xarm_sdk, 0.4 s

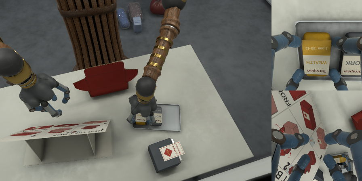R 658 -154 259, 3 15 -99, -30 94 13, 49, tips 0 -34 178, 34 0 179, 0 34 179, -34 0 179. L 670 205 31, -1 -3 -100, -51 86 -2, 87, tips 0 52 179, 54 0 179, 0 -54 179, -53 0 179. Base. Camera 1057 100 992, -48 9 -87, 18 98 0
right.set_servo_cartesian([658.5, -154.4, 259.1, 172.3, 4.3, -162.7])
right.set_gripper_position(214)
right.move_thumb(0.0, -34.4, 178.4)
right.move_index(34.5, 0.0, 178.5)
right.move_middle(0.0, 34.4, 178.5)
right.move_ring(-34.4, 0.0, 178.5)
left.set_servo_cartesian([669.6, 205.4, 31.1, -178.6, -1.5, -149.4])
left.set_gripper_position(380)
left.move_thumb(0.0, 52.5, 179.3)
left.move_index(53.9, 0.3, 179.2)
left.move_middle(0.0, -54.4, 179.1)
left.move_ring(-52.6, -0.3, 179.1)
base.move(0.0, 0.0, 0.0)

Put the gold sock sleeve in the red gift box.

right.set_servo_cartesian([658.6, -154.3, 259.1, 172.3, 4.3, -162.7])
right.set_gripper_position(216)
right.move_thumb(0.0, -33.8, 177.8)
right.move_index(34.8, 0.0, 178.7)
right.move_middle(0.0, 34.8, 178.7)
right.move_ring(-34.8, 0.0, 178.7)
left.set_servo_cartesian([669.1, 205.6, 28.5, -178.9, -1.2, -149.4])
left.set_gripper_position(282)
left.move_thumb(0.0, 41.3, 176.1)
left.move_index(37.5, 0.1, 175.4)
left.move_middle(0.2, -38.6, 175.4)
left.move_ring(-36.5, 0.1, 175.4)
base.move(0.2, 0.1, 0.0)
